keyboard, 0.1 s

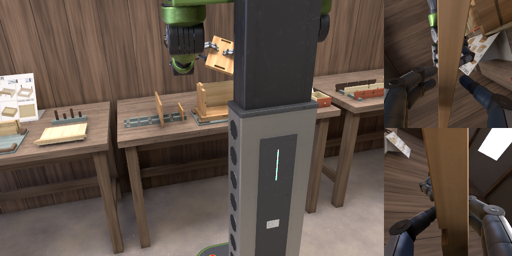R 168 354 1766, -91 -42 6, 35 -82 -45, 9, tips 0 -13 143, 12 14 145, -12 14 145. L 115 334 1766, 97 19 13, -23 86 46, 36, tips 0 27 145, 12 -25 146, -12 -26 147. Base. Camera 1489, -2 41 91, 100 5 0

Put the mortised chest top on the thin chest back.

R> x9 L> a21 r1 s4 j1 x3 thumb 0 -4 0 index 0 2 0 middle 0 1 0
